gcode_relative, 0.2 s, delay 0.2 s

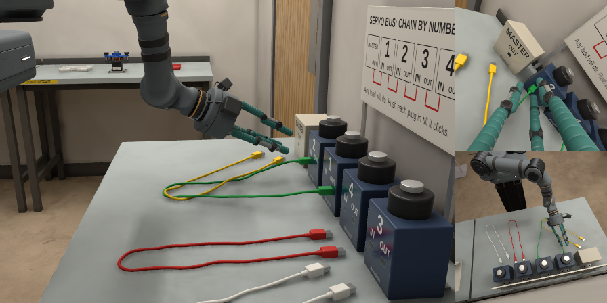R 619 331 888, 88 18 -45, 44 9 89, 36. Base. Camera 446 -684 1195, 5 95 -31, 100 -5 -1

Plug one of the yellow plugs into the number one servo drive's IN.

G91 G1 X-7.9 Y10.0 Z-4.1 A-0.1 B0.4 C7.9 S36.1
